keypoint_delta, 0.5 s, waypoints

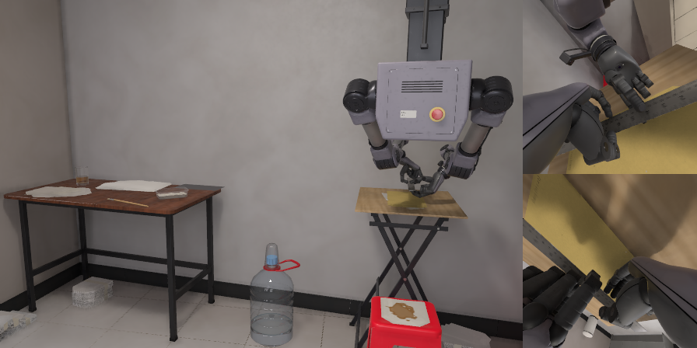R 714 390 1975, -99 5 10, 6 100 0, 23, tips 15 28 124, 22 65 125, 5 66 125, -11 40 64, -27 38 57. L 727 392 2033, -2 100 -4, -99 -2 12, 13, tips 14 -26 109, 22 -64 109, 5 -45 63, -12 -42 56, -28 -40 51. Base. Camera 1279, 0 17 99, 100 0 0

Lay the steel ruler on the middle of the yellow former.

R521499498500496500500505500t500500500i500500500m500500500r500500502l500500503 L500500500513500499487499502t502488495i499511494m500500500r500500500l500500500 B500500500
